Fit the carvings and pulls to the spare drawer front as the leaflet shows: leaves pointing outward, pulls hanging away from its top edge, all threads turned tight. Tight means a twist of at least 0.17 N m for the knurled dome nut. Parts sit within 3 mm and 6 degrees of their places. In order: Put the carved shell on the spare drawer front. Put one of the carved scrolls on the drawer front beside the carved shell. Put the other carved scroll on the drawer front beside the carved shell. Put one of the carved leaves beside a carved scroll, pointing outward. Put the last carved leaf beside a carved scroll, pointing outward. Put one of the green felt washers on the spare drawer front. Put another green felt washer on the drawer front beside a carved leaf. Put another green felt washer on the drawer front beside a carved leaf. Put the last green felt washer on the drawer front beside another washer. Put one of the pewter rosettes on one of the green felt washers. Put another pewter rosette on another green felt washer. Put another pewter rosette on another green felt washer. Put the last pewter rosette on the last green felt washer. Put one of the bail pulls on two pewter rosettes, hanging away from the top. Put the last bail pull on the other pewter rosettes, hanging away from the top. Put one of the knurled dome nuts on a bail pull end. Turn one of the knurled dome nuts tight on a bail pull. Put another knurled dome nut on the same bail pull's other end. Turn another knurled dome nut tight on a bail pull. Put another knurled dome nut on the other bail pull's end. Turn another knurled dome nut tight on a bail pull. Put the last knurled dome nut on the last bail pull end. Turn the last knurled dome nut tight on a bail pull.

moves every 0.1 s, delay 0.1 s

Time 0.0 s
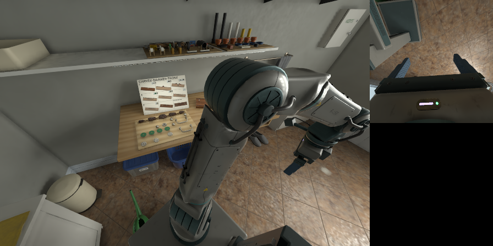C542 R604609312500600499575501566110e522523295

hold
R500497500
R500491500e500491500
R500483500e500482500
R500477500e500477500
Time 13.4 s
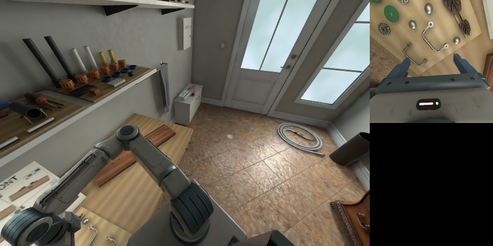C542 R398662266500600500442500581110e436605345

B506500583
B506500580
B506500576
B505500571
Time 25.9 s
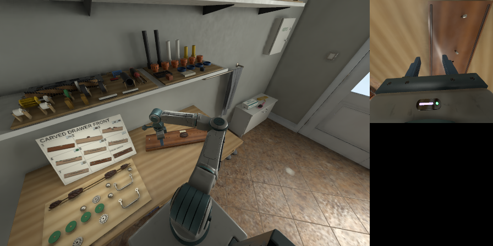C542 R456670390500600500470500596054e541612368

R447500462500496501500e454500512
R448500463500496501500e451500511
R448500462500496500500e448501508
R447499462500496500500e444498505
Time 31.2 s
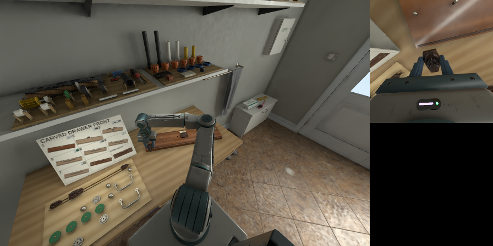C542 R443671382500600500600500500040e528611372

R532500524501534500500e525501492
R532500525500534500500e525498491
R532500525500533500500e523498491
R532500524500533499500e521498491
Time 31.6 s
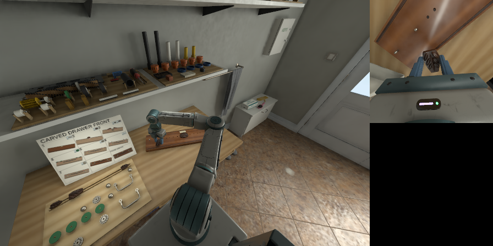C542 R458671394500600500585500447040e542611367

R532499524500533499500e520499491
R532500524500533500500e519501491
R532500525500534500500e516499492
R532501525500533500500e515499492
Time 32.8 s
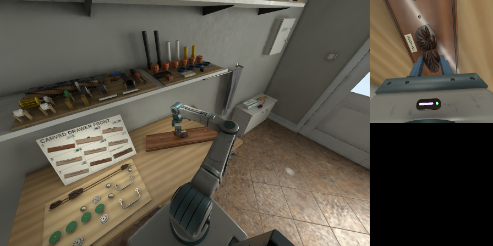C542 R488676417500600500505500400040e555612360

hold
hold
R493502500
R487506500
R486509500
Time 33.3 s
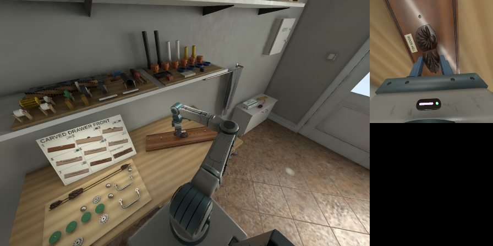C542 R486676417500600500506500400040e553613362

R491509500e495508503
R496508499
R498507499
R499507500
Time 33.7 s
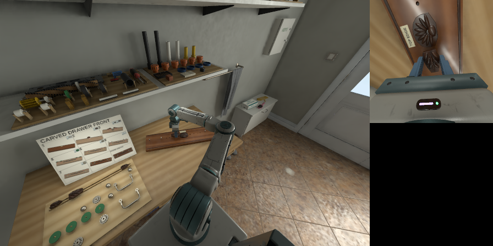C542 R483680417500600500505500400040e551615362

R500507500
R501506500
R501506500
R501507500
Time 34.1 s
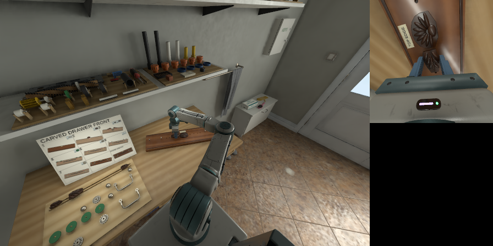C542 R483682417500600500506500400040e551616363

hold
hold
hold
R499500500500500500510
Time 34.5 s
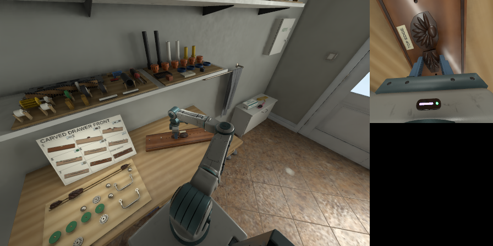C542 R483684417500600500505500400040e551617363

R499500500500500500509
hold
R500500500
R501495500
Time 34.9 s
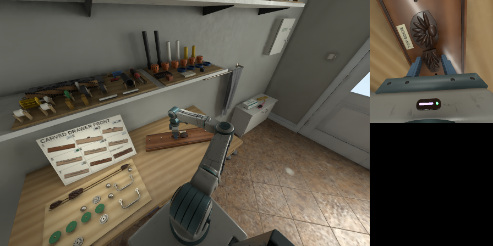C542 R483684417500600500505500400049e551617363

R500487500
R497478497500499500505e500492500
R490472492500497500500
R480475484500489500500
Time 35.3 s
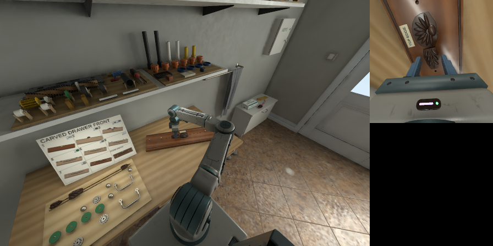C542 R483679416500600500506500400054e551614363

R468484475500478500500e488492506
R460494469500470500500e484499508
R456498466500467500500e479499510
R456499466500466500500e476501511
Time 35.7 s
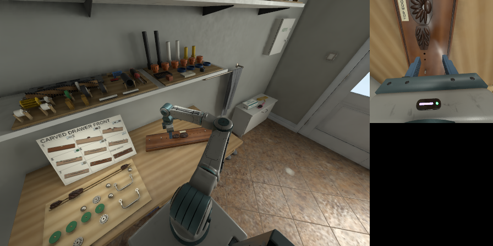C542 R468671405500600501540500408054e545610366

R457500466499466500500e474501511
R457501466499466500500e471502511
R457501466500465500500e470500510
R457500466500465501500e465502510
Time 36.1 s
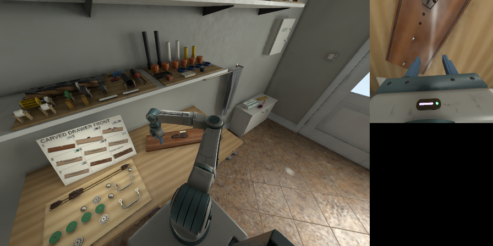C542 R449671390500600500580500439054e532611370

R457499466499466500500e465501509
R457500467499466500500e462500508
R457501466500466500500e459501506
R457500466500466501500e457502505
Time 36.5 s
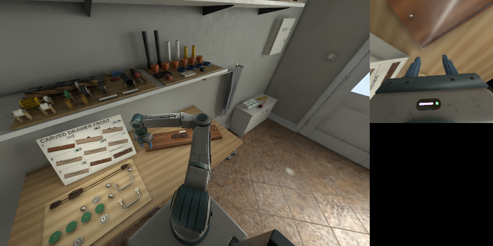C542 R431671376500600500599500487054e516611374

R457499466500466501500e457503503
R457499467500466500500e453500500
R457502466500466500500e452503498
R456499466500466500500e452501495
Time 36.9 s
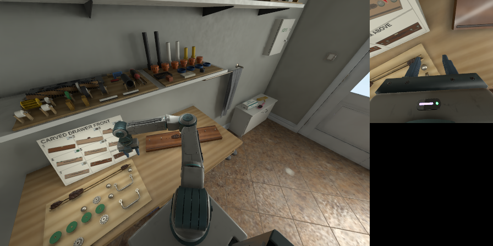C542 R412671362500600500593499537054e496611374

R457499466500466501500e451500492
R457501466499466500500e451503489
R457499467500466500500e453502487
R457500466500466501500e453501484
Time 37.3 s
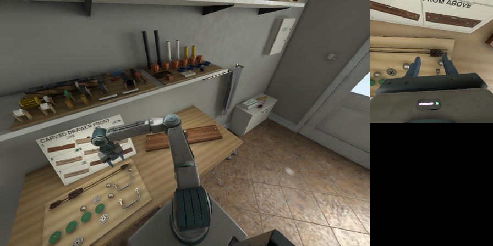C542 R393670347501600500563500578054e475611370

R457500466500466501500e453501481
R457500466500466500500e454502478
R457500466500466500500e455501475
R457500466500466501500e458500473
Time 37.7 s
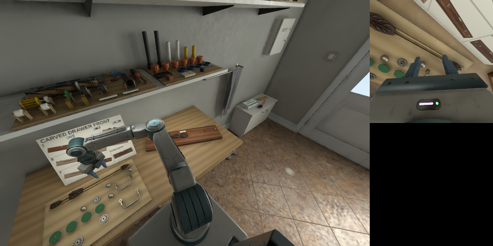C542 R375671333501600500517500599054e454613360

R458499467500466501500e458502470
R461500470500469501500e461501469
R465502472500473501500e466503470
R471505477500479501500
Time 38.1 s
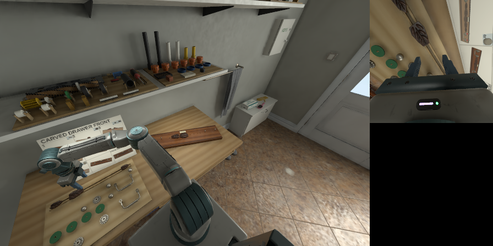C542 R357671320500600500470500595054e438613347

R477507482500487501500
R485511488500494500500
R492511494500498500500
R497508498
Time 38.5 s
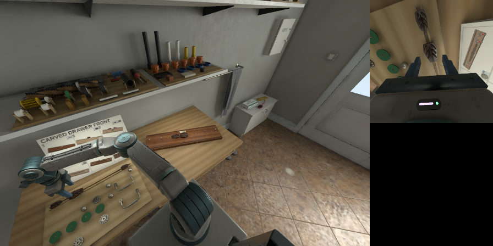C542 R349675313501600500454500589054e431615340

hold
hold
hold
hold
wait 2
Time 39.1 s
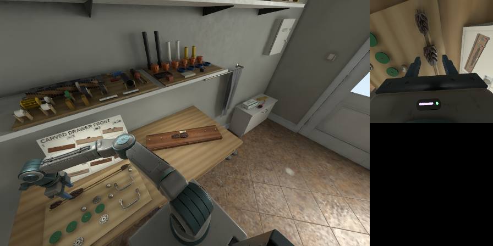C542 R348677312500600500454500589054e431616340

hold
R502509500
R503519499
R502520499e502514501
R501515500
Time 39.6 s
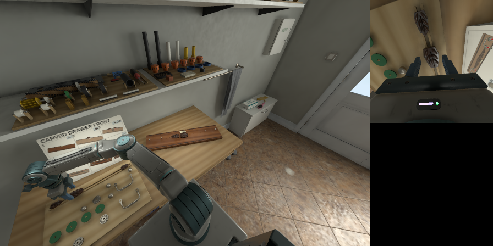C542 R349683312500600500454500589054e432620340

R500510500
R500506500
R500502500
R500501500500500500473
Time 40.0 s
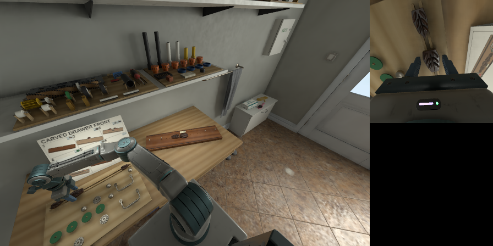C542 R349686312500600500454500589054e431622340

hold
hold
hold
R501498500
R501490500
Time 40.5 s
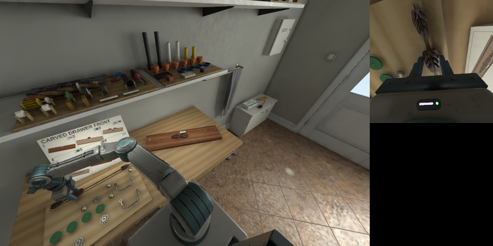C542 R349686312500600500454500589040e431622340

R501481501
R504473503
R511469508500501500500e511485512
R527476518500502500500e525489526
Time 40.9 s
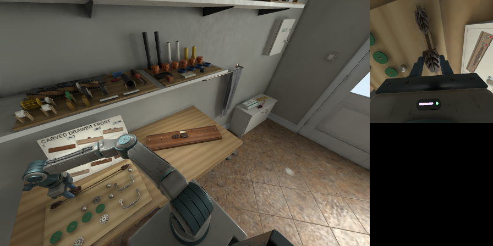C542 R351675314500600500454500589040e434615343

R541486528500503500500e537494536
R549493535499504500500e546496540
R553499538499504499500e552499539
R554501538500504499500e554500535
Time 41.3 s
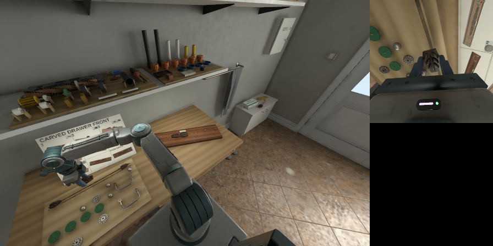C542 R370670327499600500459500591040e452612359

R555501538500504499500e554502530
R554501537500504499500e556502526
R554500537500505499500e558501522
R554500537500505500500e560501518
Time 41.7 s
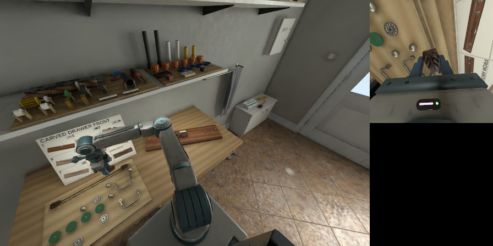C542 R391671341499600500464500593040e470613368

R554500537499504500500e559500513
R554501537499504499500e560500509
R554500538500504499500e561501505
R553499538500504500500e560500501
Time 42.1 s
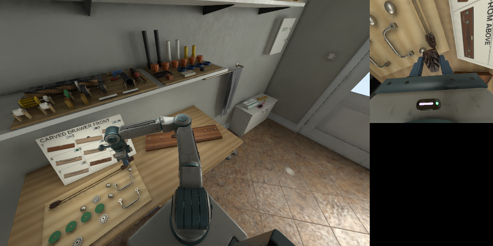C542 R417671358499600500471500596040e503613375

R554501537500504500500e558500496
R553501537500505499500e556498493
R553500537500505499500e554500490
R553498538500504499500e550501488
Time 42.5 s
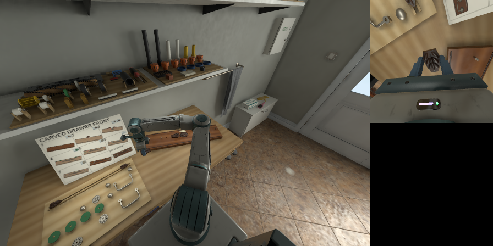C542 R440670374500600500477500597040e527612372

R554501537500504500500e548500485
R553502537501504500500e546501483
R553500537501504500500e539502483
R553499537500505500500e534498483
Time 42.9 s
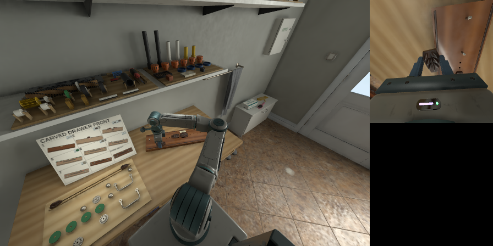C542 R463672390499600500483500599040e547615365

R553501537500505499500e531499483
R553499537500504499500e527501484
R552499536500504500500e523499485
R549500534501504500500e519499487
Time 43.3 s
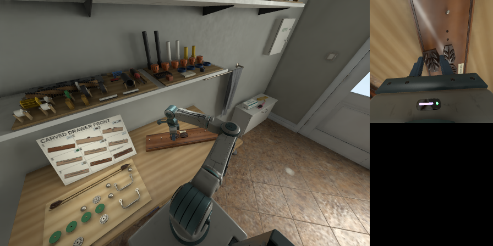C542 R486671406500600499490501599040e559614358

R545500531501504500500e514500490
R539500527501503500500e511500492
R534504523500502500500e508503496
R526505519e504504497
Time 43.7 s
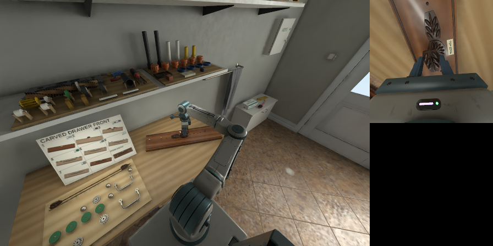C542 R503672418499600500494500600040e563614354

R520507514500501499500
R513508509
R507508505
R502504502
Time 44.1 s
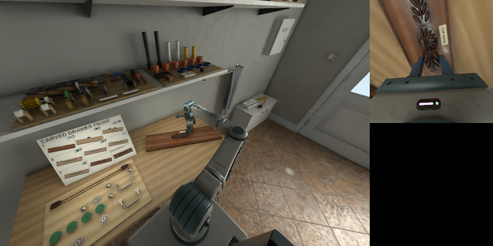C542 R509676422500600500495500600040e564616354

hold
hold
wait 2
R506503500
R511507501
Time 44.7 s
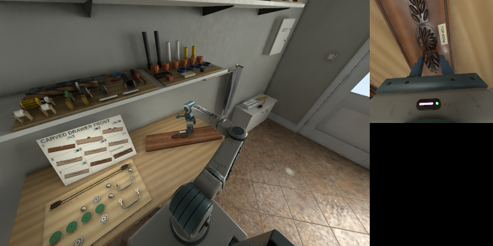C542 R509676422500600500495500600040e564616354

R512509501
R508510501
R504509500e503508497
R501507500501500500500
